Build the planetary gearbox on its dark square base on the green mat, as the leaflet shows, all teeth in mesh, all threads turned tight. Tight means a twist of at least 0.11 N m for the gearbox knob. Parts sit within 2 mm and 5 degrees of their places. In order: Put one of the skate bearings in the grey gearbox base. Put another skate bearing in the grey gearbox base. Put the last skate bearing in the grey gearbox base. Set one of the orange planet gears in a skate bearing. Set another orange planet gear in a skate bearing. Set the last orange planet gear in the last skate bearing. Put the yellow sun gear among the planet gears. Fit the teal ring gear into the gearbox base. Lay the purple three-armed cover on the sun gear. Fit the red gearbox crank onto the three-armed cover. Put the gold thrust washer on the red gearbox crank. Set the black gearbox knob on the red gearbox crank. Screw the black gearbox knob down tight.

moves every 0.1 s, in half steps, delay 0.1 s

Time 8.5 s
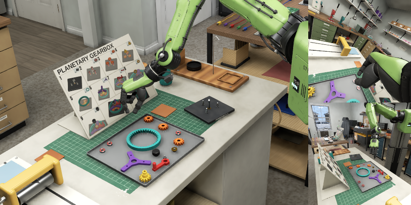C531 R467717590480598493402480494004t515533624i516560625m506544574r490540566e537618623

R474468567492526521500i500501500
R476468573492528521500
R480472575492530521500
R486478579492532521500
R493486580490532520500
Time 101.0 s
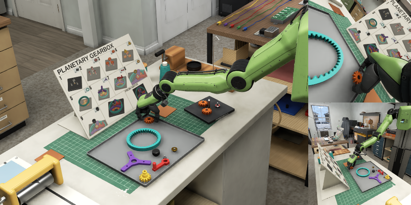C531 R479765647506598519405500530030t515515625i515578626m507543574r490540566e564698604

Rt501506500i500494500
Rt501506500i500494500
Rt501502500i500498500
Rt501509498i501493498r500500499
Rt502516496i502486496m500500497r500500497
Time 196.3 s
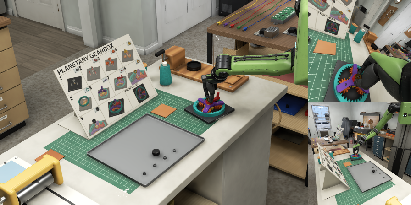C531 R542754663499600500470500595007t515531624i515562625m507545563r490543556e621694620

Rt501500500i500499500
Rt501498500i500501500
Rt501497500i500503500
Rt501497500i500504500
hold
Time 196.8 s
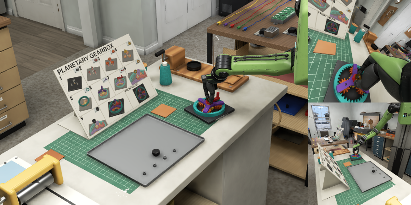C531 R542754663499600500470500595012t516528624i515564626m507545563r490543556e621694620

Rt500499500m500499504r500498504
Rt499500500m500498507r500497506
Rm500499509r500498508
Rt499500500
Rm499501504r500500504
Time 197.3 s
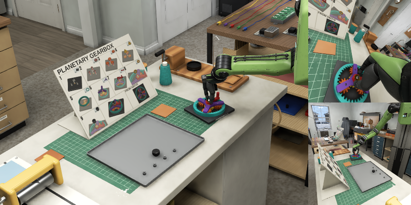C531 R542754663499600500470500595014t516527624i515567626m507543571r490540563e621694620

hold
Rm500500502r500500502
R498496499
R500488500500504500500m500500501
R500478500500510500500
R498470499500512500500
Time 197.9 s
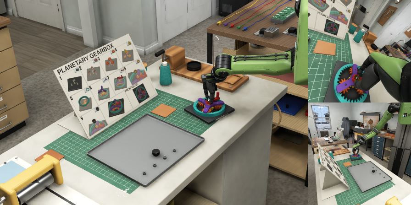C531 R542753663499600500472500596014t515527624i515567626m507543574r490541566e621693620

R498474499500510500500
R500486500500506500500
hold
hold
hold
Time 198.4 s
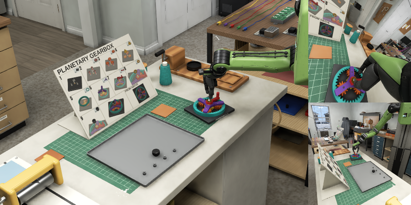C531 R542748663499600500479500598014t515527624i515567626m506543574r490541566e620693621

Rt499499500i500502500m500500501
Rt499491502i500512502m499501510
Rt499477502i501524501m499509531
Rt500469500i504531499m499537547
Rt501471497i507525497m500558539
Ri506515497m501553519
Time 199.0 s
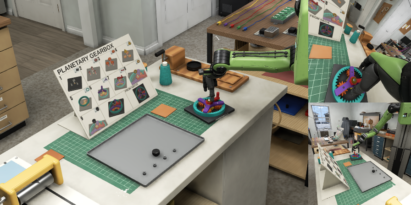C531 R542748663499600500479500598064t515501626i518596627m505563616r490541566e620693621

Rt500491498i505506498m501528502
Ri502502499m501511499
hold
hold
hold
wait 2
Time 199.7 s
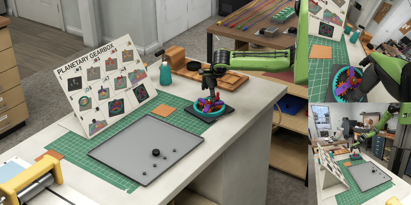C531 R542748663499600500479500598096t515488623i523601626m506606625r490541566e620693621

hold
R485500481500486500500t500513502i500494500m500492500
R469500461500470500500t500517502i500491500m500488500
R462500451500464500500t500515501m500488500
R459500446500464500500t500510500i501492499m500488500
R455500440500464500500t500509500i501490500m500488500
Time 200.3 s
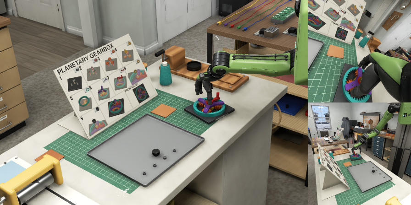C531 R536748655499600500458500591074t515504625i523592626m506594625r490541566e620695618

R454500439500464500500t500511500i500489500m500488500
R450502434500466500500t500510500i500488500m500488500
R446500429499466502500t500509500i500489500m500489500
R443500426500466500500t500500499i500499500m500498500
R442502425500464500500t500506499i499497499m500496499r500500498
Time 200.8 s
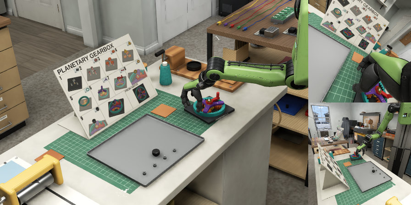C531 R522748638500600500431500572042t515518625i524575626m506576625r490541566e614701607

R441502422500466500500t500499500i500498500m500499500r500499500
R440500421500466500500t500505499i500494499m500496499r500500499
R440500421500468500500t500501500i500498500m500498500r500500501
R441502419499468502500t500505500i500499500m500498500
R441502419499470502500t500499500i500501500m500501500
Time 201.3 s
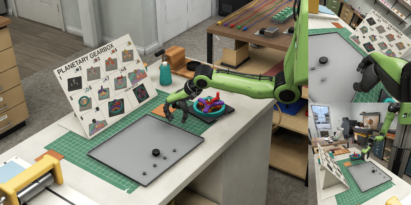C531 R506749617500600500411500546036t515521624i524572625m506573625r490540566e601705593

R440502421500470500500t500499500m500500501
R441502422500470500500
R445506425500474500500
R455516440499480502500
R467526457499486502500
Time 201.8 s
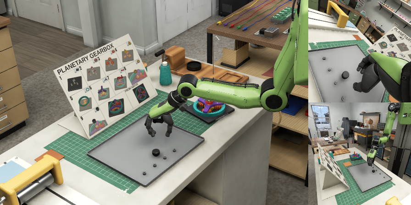C531 R490750596500600500402500521037t515521624i524573625m506573626r490540566e587704579

R484530475500492500500m500500499
R494528488
R500518497
hold
R500500500
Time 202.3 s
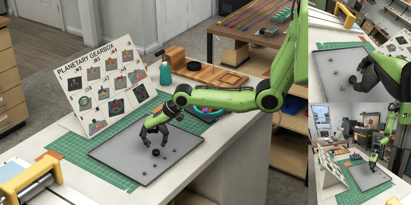C531 R487756592500600500401500516037t515521624i524573625m506573625r490540566e583703576

hold
R500502500
R498512496
R498524493500498500500
R496528495
R498526499
R500520500
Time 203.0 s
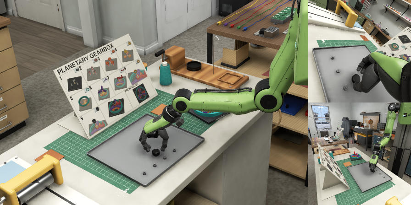C531 R486762591500600500401500515037t515521624i524573625m506573625r490540566e582702576

R500516500
R500508500
hold
hold
Rt500504500i500496500m500496500
hold
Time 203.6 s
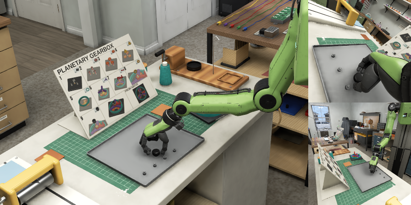C531 R486764591500600500401500515037t515521624i524573625m506573625r490540566e581702576

Rt500504500m500496500
Rt500503500i500496500m500496500
Rt500503500m500496500
Rt500503500i500496500m500496500
Rt500504500i500496500m500496500
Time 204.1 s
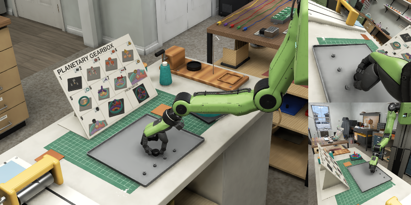C531 R486764591500600500401500515025t515526624i524566625m506566625r490540566e581702576

Rt500499500m500501500
Rt500503500i500499500m500499500
Rt501512497i499496499m500495498r500500498
Rt502520494i499493498m500491497r500500497
Rt501515496i499494498m500494498
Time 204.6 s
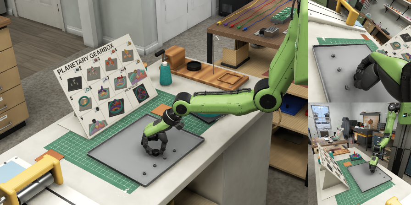C531 R486764591500600500401500515022t515528624i524565625m506565625r490540565e581702576

Rt501515496i499492498m500492497r500500497
Rr500500497
Rm499491497
Rt501516496r500500497
Rt501516495i499492497
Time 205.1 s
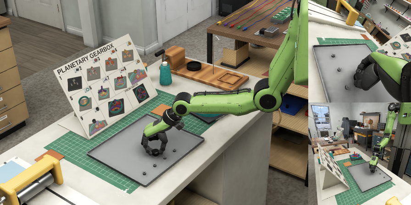C531 R486764591500600500401500515021t515529624i524564625m506564625r490541561e581702576

R500494500t501517495i499491497r500501497
R500482500t501518495
R505470504500502500500r500501498
R510460513500504500500t502518494m500491496r500501498
R524460531500510500500t502519494
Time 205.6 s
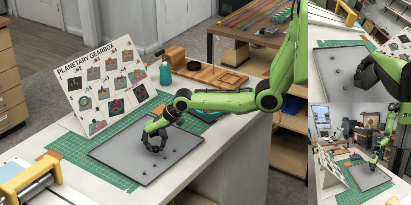C531 R487760592500600500401500516020t515529624i524564625m506564625r490542557e582702576

R541468555500518500500
R553476569500524500500t502520493i498490497m500490496r500501500
R558484575500528500500
R560488579500530500500
R560490579500530500500
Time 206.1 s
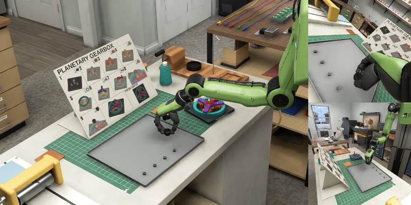C531 R500752608499600500407499536020t515529624i524564625m506564625r490543556e593705584

R560492579501530498500
R562492580501532498500
R562490580500534500500
R560490579500534500500
R557490577501534498500
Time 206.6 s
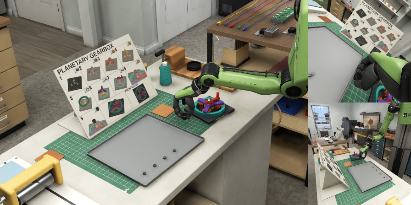C531 R516750630499600500422500562020t515529624i524564625m506564625r490543556e608704599

R554490574501536498500
R553492569500536500500
R550492566500536500500
R548492562501536498500
R543492559501536498500
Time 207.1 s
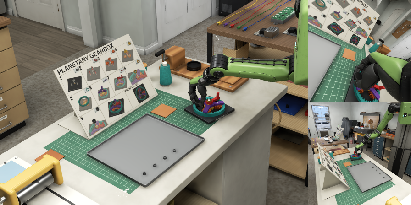C531 R531748649499600500447500585020t515529624i524564625m506564625r490543556e617698612

R541496555500536500500
R539498550500536500500
R532502540501528498500
R522510527501516498500
R512510517
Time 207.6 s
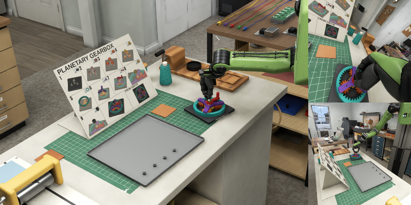C531 R541748661500600500475500597020t515529624i524564625m506564625r490543556e620693620

hold
R502500501
R500500500500500500500
hold
hold
R500504500
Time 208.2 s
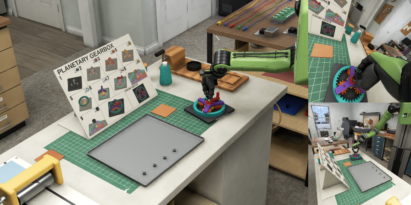C531 R542749663500600500476500597020t515529624i524564625m506564625r490543556e621693621

R500506500
R500506497500498500500
R500504497
R502504501502498501500
R502504501
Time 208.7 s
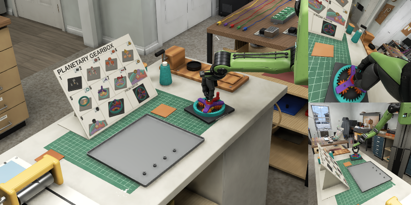C531 R542750663500600500475500597020t515529624i524564625m506564625r490543556e621693620

R500504500500498500500
R498504499
hold
hold
R500498500500502500500
R500494500
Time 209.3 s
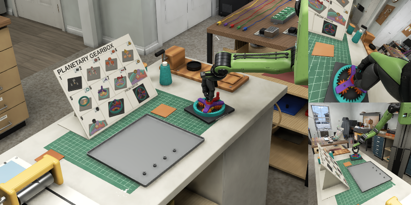C531 R542751663499600500474500597020t516529624i524564625m506564625r490543556e621693620

R500494500500502500500
hold
hold
R501494496499512512500
R504496495495522519500
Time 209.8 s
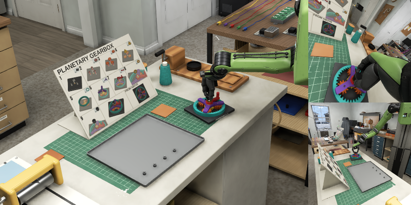C531 R542750663499600500475500597020t516529624i524564625m506564625r490543556e621693621

R503500500497518513500
R502502501499506504500
R500504500
R500504500500498500500
hold
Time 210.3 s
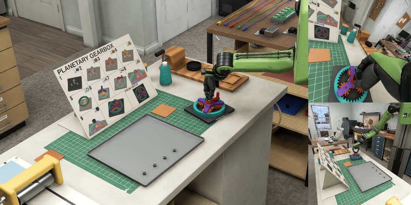C531 R542750663490599499486500599020t516529624i524564625m506564625r490543556e623693621

hold
hold
R501500498499506514500
R504502498496512528500
R507502498496510535500
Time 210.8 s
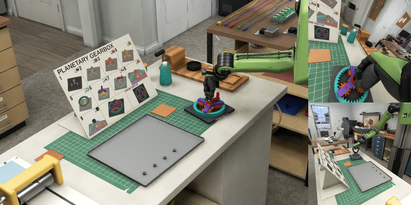C531 R542751663486599499488500599020t515529624i524564625m506564625r490543556e625692621

R506500499497504533500
R504496498499500522500
R500492497
hold
R501496498
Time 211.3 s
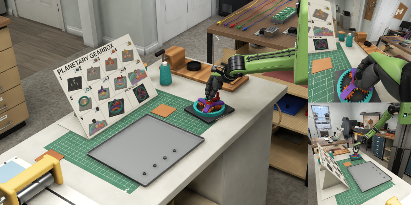C531 R542750663464593497492500600020t516529624i524564625m506564625r490543556e633689623

hold
hold
hold
hold
R497496498502504484500
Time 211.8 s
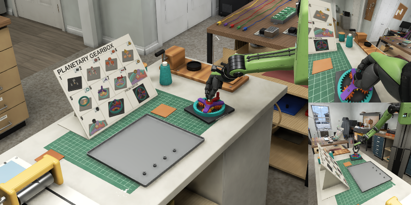C531 R543749663464593498492499600020t516529624i524564625m506564625r490543556e633688623

R494492498502506468500
R491492498502498464500
R493494500503486467500
R494494501503478470500
R496496499504476475500
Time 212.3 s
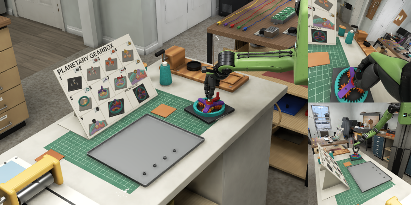C531 R542748663488599499489499599020t516529624i524564625m506564625r490543556e624692621

R498496499503484487500
R500498500501494496500
hold
hold
R500506500498510509500
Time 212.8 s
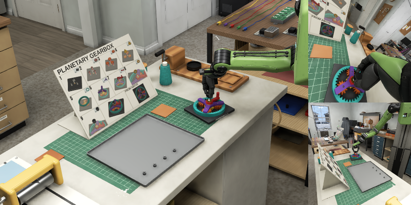C531 R542748663500600500477500597020t516529624i524564625m506564625r490543556e621693621

R502510501497518518500
R503510500496514515500
R503506500498508509500
R501506498499502504500
R500504500
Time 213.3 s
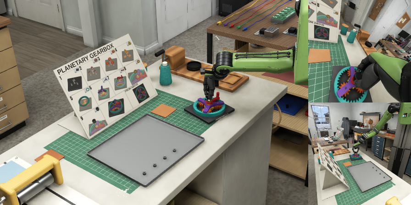C531 R542750663490599499487500599020t516529624i524564625m506564625r490543556e623693621

R500504500
hold
R498502499500498500500
R498504499
hold
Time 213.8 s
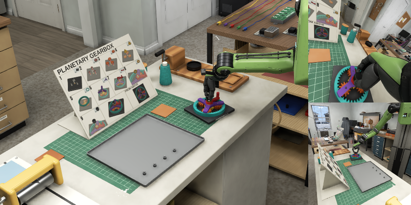C531 R542751663489599498486500599020t516529624i524564625m506564625r490543556e623693621

hold
R501502498499506514500
R504504498496512528500
R506504499496510535500
R506504499497502533500
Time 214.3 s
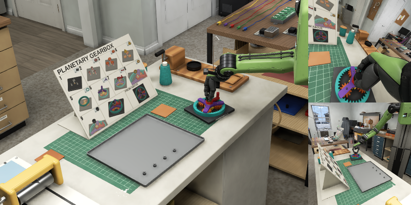C531 R542751663479598498490500600020t515529624i524564625m506564624r490543556e627692621

R503500500499500522500
R501496498498500509500t501520494i498489497m500491498
hold
hold
hold
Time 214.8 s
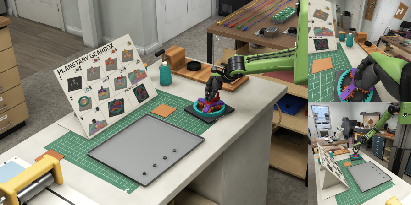C531 R543751663464593497491500600020t515528624i524563625m506563625r490543556e633689623

Rt501516496i499492497m500494498
R500496497500502500500t500505499i500497499m500498499
Rt500499500i500501500m500501500
R498500499t501498500i500503500m500502500
R497508500500500493500t501497500i499504500m500503500
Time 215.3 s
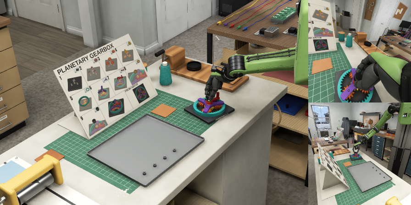C531 R542750663464593497492500600023t514526624i524564625m507565625r490543556e633689623

R497510500502500484500t500496500i500504500m500504500
R497506500502500481500t500495500i500506500m500506500r500498504
R497502500500498480500r500499505
R497500500503496480500r500499505
R496498499502492481500r500499506
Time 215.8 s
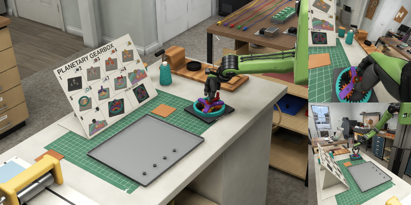C531 R542752663478598498491500600036t514521624i524572625m507571625r490542560e627692621

R496498499502488481500t501500500
R497500500503484480500r500499504
R497500500503480480500
R496498499503478482500
R498500499503486490500
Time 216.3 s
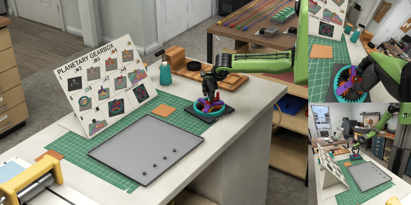C531 R542752663497600499477500597036t515521624i524572625m507572625r490540566e622693620

hold
hold
R500492500500504500500
R500484500500506500500
R498488499
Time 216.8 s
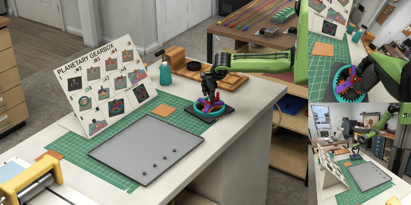C531 R542751663500600500474500597036t515521624i524572625m507572625r490540566e621693620

R498496499500502500500
hold
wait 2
Rt499497501i499505501m499496498
Rt499487502i497516502m498483487
Rt500476501i496523501m499474469
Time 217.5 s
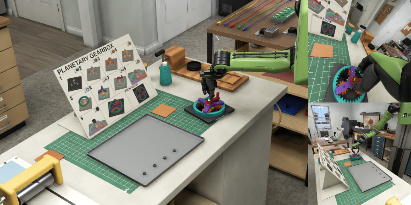C531 R542750663500600500476500597037t515520625i524573626m506571625r490540566e620693621

Rt501472498i495527498m500477460
Rt501480496i494518496m501489467
Rt500489497m501497483
Rm501499493
Rm500500495
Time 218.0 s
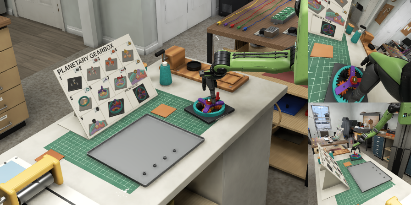C531 R542750663500600500476500597070t515489623i516605624m506543579r490540566e620693621

hold
Rm500501498
hold
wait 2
R483500499499506512500t500511502i500488502
R466502499495512524500t500517502i500481502
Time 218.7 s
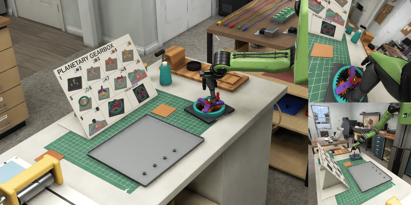C531 R542750663500600500476500597072t515487623i515605623m506544574r490540566e620693621

R458508498494512528500t500515501
R461514498494506528500t500510500i500488500
R474518500497500518500t500510500i500488500
R490520500500496507500t500513500i500488500
R497512500500496503500t500511500i500490500
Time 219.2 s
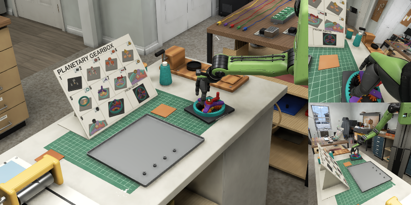C531 R532753663479598496483500598041t515507625i515582625m506544574r490540566e618695619

Rt500509500
Rt500500499i500496499
Rt501507499i501489498m500500498r500500498
R500502500t500499500i499500500m500499500r500500501
R498508499500498500500t500508499i500494499m500500499r500500499
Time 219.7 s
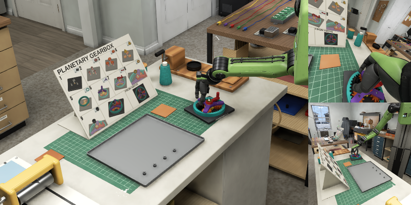C531 R532754663478597496481500598024t515518624i516570625m506544574r490540566e618695618

R497516498500494500500t499501500i499505501m500500501r500500501
R497520500500494500500t500501500
R499518502500496500500
R500514500500496500500
R500510500i500501500
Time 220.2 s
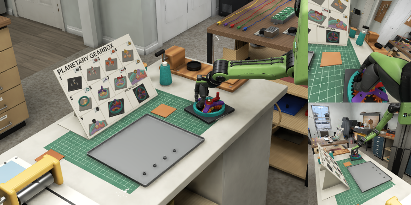C531 R531758663478597495477500597021t515522624i515571625m506543574r490540566e617696617

R501506498
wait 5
R498502499
hold
hold
Rt500504500i500496500
Rt500505500i500495500
hold
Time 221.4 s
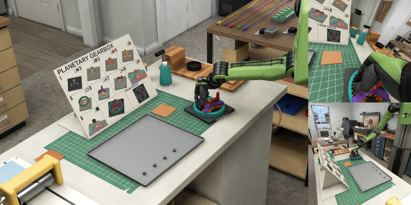C531 R531760663478597495476500597021t515522624i515572625m506543574r490540566e616696617

Rt500504500i500495500
Rt500503500i500495500
R500502500t500503500i500495500
Rt499503500i500494500
Rt500501500i500498500
